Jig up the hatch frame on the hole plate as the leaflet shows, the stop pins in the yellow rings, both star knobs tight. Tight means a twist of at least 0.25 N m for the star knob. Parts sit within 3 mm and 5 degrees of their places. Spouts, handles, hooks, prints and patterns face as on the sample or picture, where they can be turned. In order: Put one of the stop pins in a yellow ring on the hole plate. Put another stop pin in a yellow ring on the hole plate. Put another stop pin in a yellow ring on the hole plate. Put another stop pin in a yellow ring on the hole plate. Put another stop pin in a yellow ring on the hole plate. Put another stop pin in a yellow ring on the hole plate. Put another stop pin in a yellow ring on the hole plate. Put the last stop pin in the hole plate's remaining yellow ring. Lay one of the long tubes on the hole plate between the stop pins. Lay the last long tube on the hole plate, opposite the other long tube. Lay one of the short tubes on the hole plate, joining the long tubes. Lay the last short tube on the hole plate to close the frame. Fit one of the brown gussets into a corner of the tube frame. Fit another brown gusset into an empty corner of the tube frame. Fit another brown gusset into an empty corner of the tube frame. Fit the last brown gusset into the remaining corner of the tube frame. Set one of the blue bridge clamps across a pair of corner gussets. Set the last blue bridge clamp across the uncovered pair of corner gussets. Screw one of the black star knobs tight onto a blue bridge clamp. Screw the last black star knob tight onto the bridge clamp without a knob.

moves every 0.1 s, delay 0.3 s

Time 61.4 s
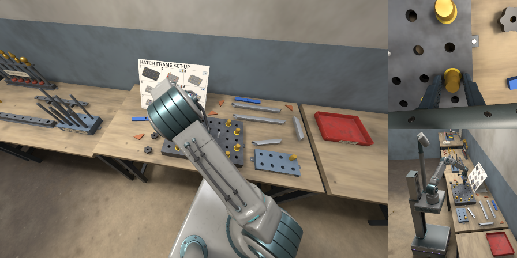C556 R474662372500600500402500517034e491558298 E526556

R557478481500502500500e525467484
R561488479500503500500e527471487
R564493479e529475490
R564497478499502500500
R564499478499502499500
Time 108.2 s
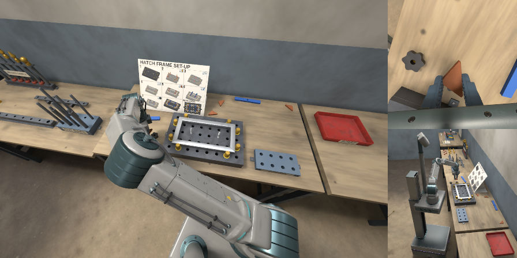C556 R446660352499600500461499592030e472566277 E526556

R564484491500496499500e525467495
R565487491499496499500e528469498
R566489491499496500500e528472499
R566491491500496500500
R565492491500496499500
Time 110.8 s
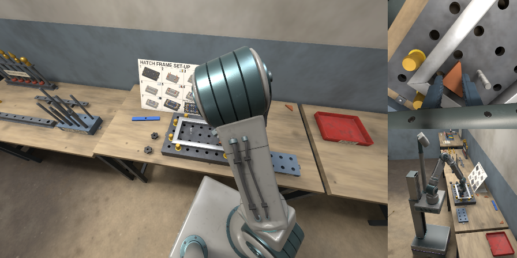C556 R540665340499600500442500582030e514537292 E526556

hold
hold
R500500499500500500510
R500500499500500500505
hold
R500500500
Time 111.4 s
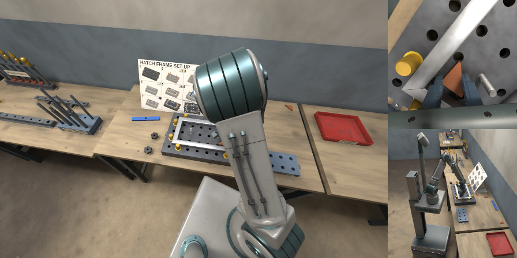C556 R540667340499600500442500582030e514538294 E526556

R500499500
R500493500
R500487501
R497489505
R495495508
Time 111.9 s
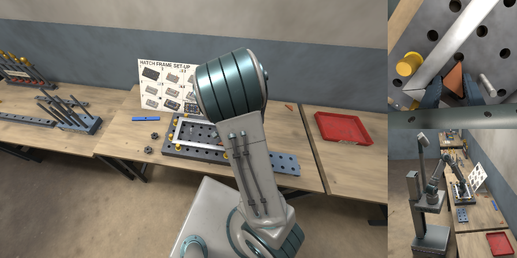C556 R540666339499600500442500582035e514537293 E526556

R496499507
hold
hold
R500500500500500500466
hold
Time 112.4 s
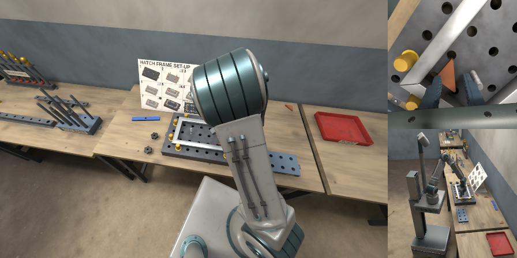C556 R539663342499600500442500582035e513537292 E526556

hold
hold
R499500501
R495502506
R492504511500500499500e489509505
R494508509e490510508
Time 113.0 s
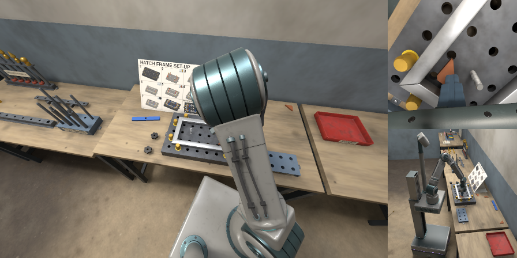C556 R539663342499600500442500582000e513537292 E526556

R498511502e496507508
R504508495e503502504
R507503490e506497499
R507500489e506495497
R507500489e505495498
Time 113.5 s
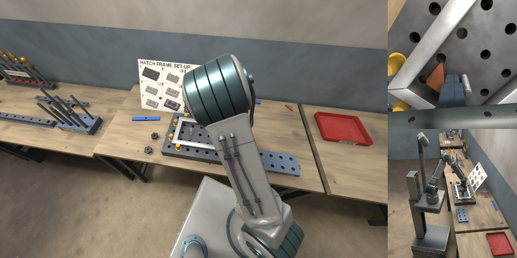C556 R537667344500600500442500582000e510540295 E526556

Re503497499
R502500497
hold
hold
R500494502
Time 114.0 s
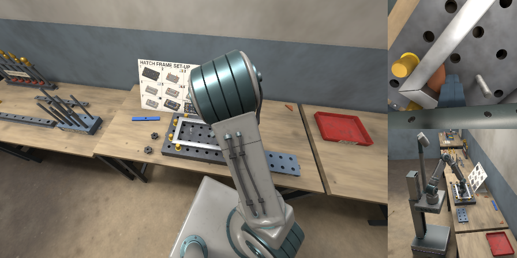C556 R539667340500600500442500582000e512538294 E526556

R499487503
R499479503
R500473506500501500500
R503469521500506500500
R505470539500511500500e493507505
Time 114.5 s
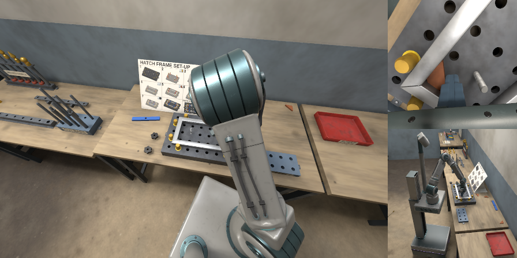C556 R539662341500600500442500582000e512536291 E526556

R504481553500513500500e489520522
R501495560500513500540e489530535
R497507562500513500540e491537542
R493515561500513500540e494541542
R489521559501513500524e496544540
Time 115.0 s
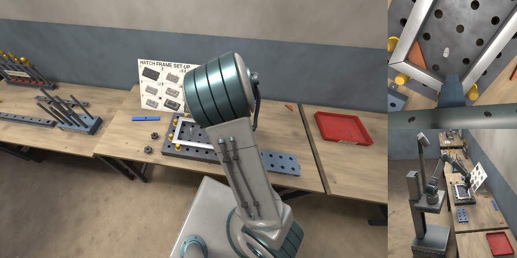C556 R541651362500600500457500590006e509542296 E526556

R486525556501512501500e497547538
R484530551501512501500
R484533545501512500500
R487531531501509500500
R492525518501505500500
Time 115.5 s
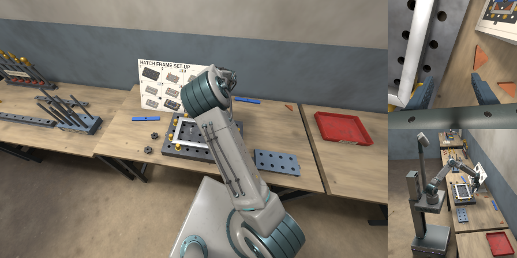C556 R535662391500600499479501598061e507566317 E526556

R497514507
hold
hold
R500500500
R500502500
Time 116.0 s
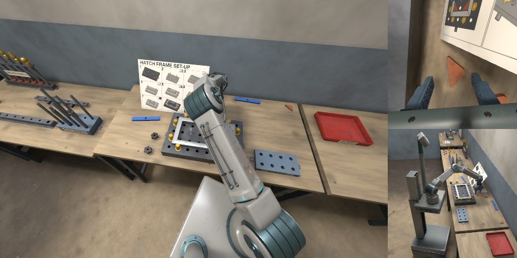C556 R531672401500600500488500599061e508577323 E526556

R500510500
R500518499
R499519499
R500513499
R500506500
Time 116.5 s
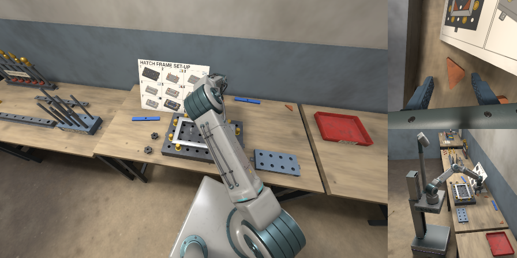C556 R531676400500600500488500599061e507579324 E526556

hold
hold
R500500499500501500460
R500500499500501500460
R500500500500500500460
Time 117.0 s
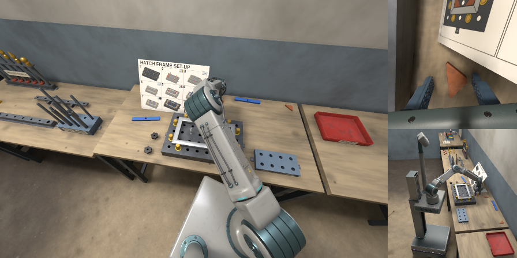C556 R531680400500600500488500599061e508581325 E526556

R500500500500499500471
hold
hold
R499486499
R496471496500499500500
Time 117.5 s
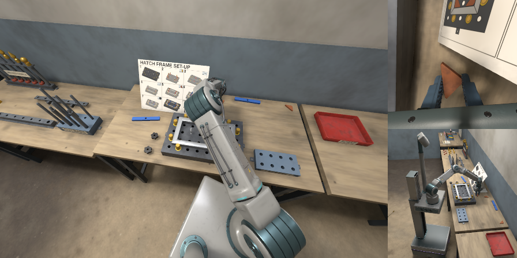C556 R531680400500600500488500599030e507581325 E526556

R486457487500494501500e489471481
R474454478500489500500
R462460468500487500500
R455470462500486500500
R451481458499485500500
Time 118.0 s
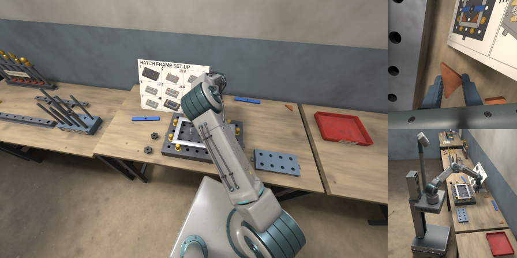C556 R525665395500600500480500598030e503570317 E526556

R450488458499485500500
R451496458500484500500e479483462
R454503461500484500500
R465509470500487500500
R478512481499491500500
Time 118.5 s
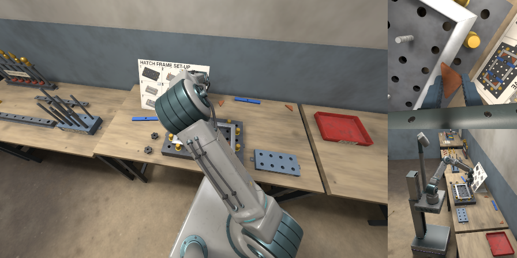C556 R500655375500600501454499589030e492555297 E526556

R490508491
R497503497500499500500
hold
hold
R500504501
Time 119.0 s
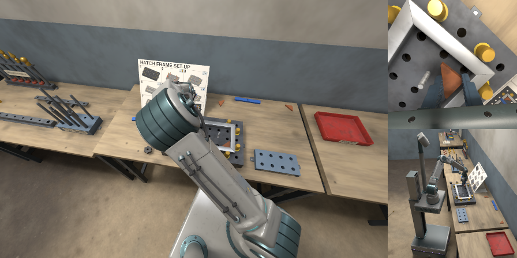C556 R489659365500600500442500582030e488554290 E526556

R500510501
R500515500
R501516500
R501513500
R501509500
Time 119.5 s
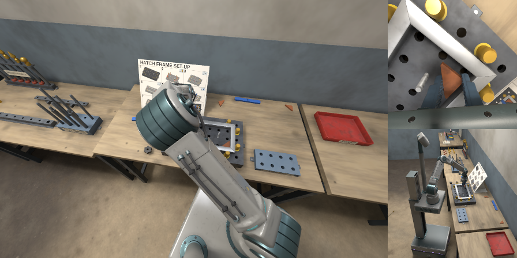C556 R489664365500600500442500582030e488555292 E526556

hold
R500501499
hold
hold
R500500500500500500510
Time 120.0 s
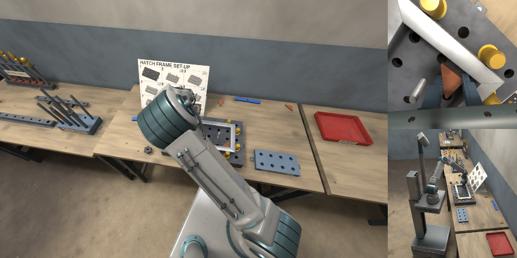C556 R489667365500600500443500582030e487557293 E526556

R500500500500500500505
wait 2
R500496500
R500490500
R502488497
R505492493
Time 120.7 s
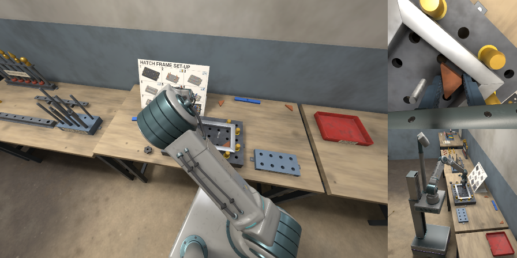C556 R489667365500600500443500582035e487557293 E526556

R506497492
hold
hold
hold
R500499500500500500466
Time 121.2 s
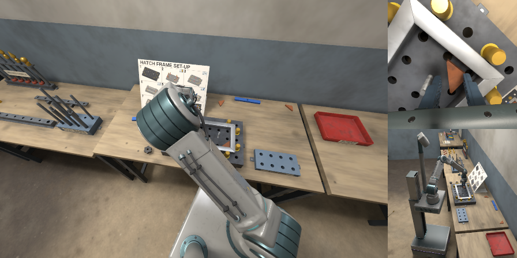C556 R491664363500600501443500582034e489554291 E526556

hold
hold
hold
R503501496
R508503491e500497496
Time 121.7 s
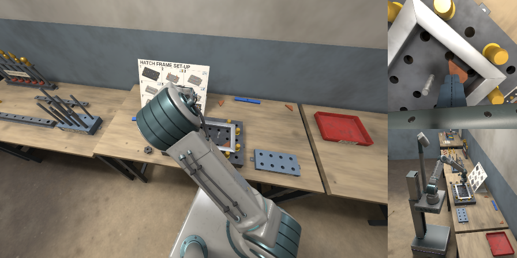C556 R491663363500600500443500582000e489554291 E526556

R508506489
R504510494
R499510501
R495506508
R492501511
